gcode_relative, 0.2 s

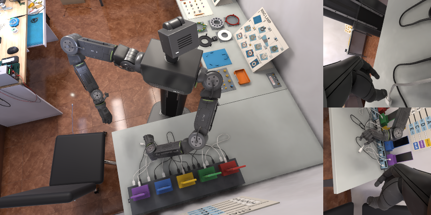R 337 -341 966, 39 -18 -90, 42 91 0, 15, tips 13 20 105, 13 59 105, 6 37 62, -8 34 55, -18 33 50. L 359 -69 828, 6 -44 -89, 99 14 0, 16, tips 12 -20 105, 13 -59 105, 5 -37 62, -8 -34 55, -18 -32 50. Base. Camera 585 119 2103, -36 -12 -93, -30 95 -1

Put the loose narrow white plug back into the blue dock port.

T2 G91 G1 X4.4 Y-16.4 Z0.1 A-5.2 B-1.1 C4.1 S15.7
